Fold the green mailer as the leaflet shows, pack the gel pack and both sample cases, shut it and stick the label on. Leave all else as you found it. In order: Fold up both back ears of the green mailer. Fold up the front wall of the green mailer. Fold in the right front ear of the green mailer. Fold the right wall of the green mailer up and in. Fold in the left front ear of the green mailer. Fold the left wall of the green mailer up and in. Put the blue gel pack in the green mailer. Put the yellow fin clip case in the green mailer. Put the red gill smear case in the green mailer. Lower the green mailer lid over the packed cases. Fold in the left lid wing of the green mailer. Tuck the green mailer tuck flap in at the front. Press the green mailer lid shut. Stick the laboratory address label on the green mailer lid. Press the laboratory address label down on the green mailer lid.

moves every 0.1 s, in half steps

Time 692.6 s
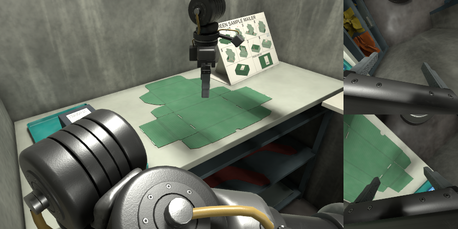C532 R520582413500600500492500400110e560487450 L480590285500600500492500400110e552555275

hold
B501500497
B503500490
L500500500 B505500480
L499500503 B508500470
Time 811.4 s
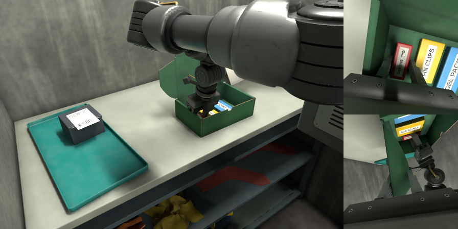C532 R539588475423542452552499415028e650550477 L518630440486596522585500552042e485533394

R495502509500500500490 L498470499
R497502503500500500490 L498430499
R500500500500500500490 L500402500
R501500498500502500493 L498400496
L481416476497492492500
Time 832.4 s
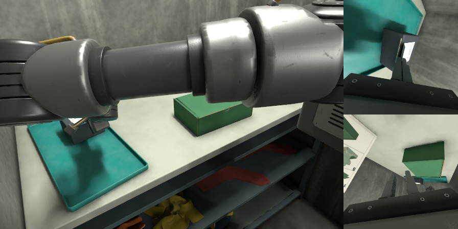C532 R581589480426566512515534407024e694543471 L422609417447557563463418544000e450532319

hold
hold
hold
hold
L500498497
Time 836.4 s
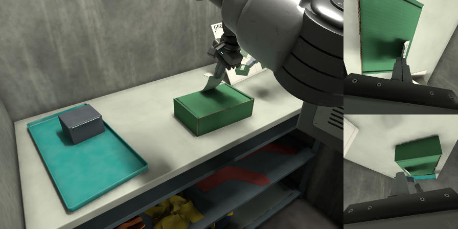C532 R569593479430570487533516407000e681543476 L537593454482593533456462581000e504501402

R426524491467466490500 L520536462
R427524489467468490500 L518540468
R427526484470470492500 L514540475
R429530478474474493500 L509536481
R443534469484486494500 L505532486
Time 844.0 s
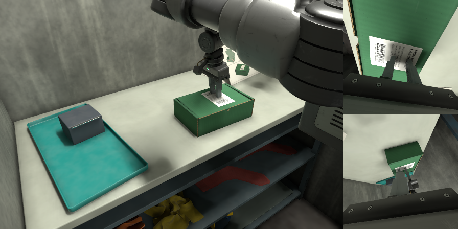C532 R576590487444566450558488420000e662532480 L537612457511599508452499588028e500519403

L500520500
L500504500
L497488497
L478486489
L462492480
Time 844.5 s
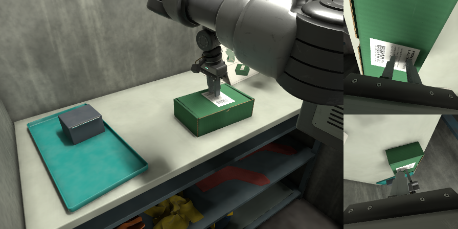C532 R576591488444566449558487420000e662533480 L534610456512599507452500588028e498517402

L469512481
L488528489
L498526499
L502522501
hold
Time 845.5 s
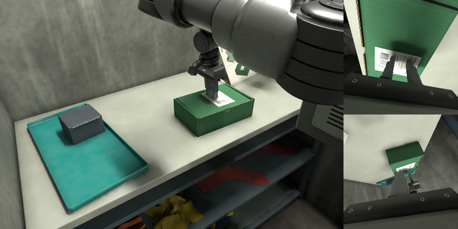C532 R576591488444566449558487420000e662533480 L533610450512599507453500588028e494517399

L525512450
L511526478
L500526497
L500520503
hold
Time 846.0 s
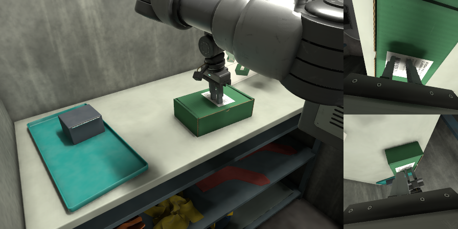C532 R576590487444566450558488420000e662532480 L536612445511599508452499588028e491518398

hold
R497502503500500500540 L499494502497500497532
R499502504500500500540 L496466499
R500500503498500499540 L479442490
R501498498500500500540 L461434474
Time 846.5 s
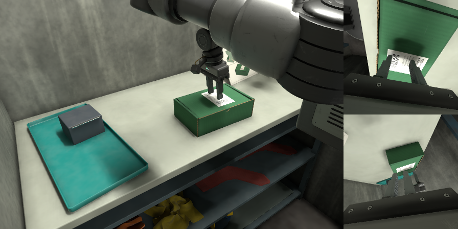C532 R576591488445566449558487420022e662532480 L533605444512599506452500588051e490514396

R500498494500500500540 L439442457
R498498496500500500531 L424454450e438462438
L416462448e438462431
L414462449
L416460448
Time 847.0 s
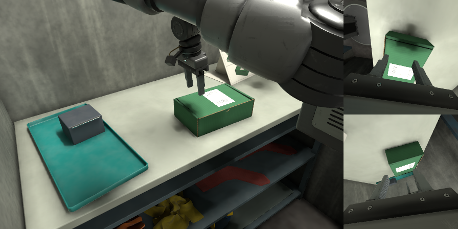C532 R576590487445566449558487420060e662533480 L513593431512599507452500588060e474504380

L424464450
L449478467
hold
hold
hold
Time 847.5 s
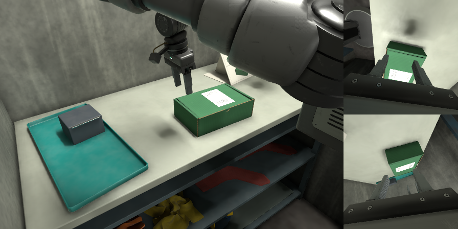C532 R576590487445566449558487420060e662533480 L504589426512599506452500588060e468501370

hold
hold
hold
L497500497
R500500500
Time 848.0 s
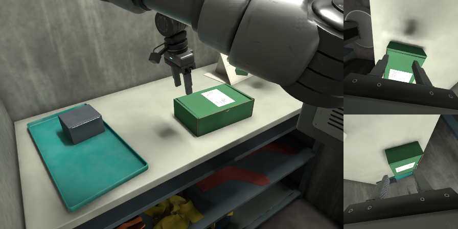C532 R576590487445566449558487420060e662533480 L504589425512599506452500588060e468501370

hold
hold
hold
hold
hold
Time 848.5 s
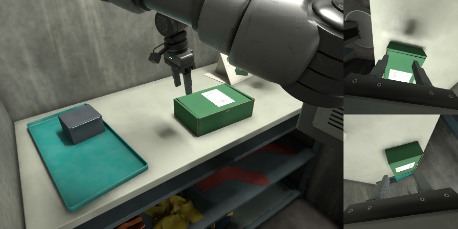C532 R576590487445566449558487420060e662533480 L504589425512599506452500588060e468501370

hold
hold
hold
hold
hold
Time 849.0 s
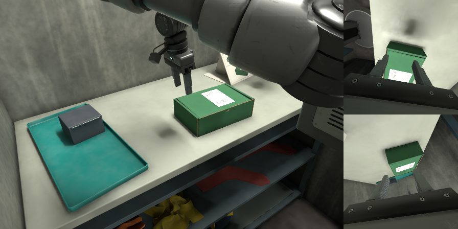C532 R576590487445566449558487420060e662533480 L504589425512599506452500588060e468501370

done
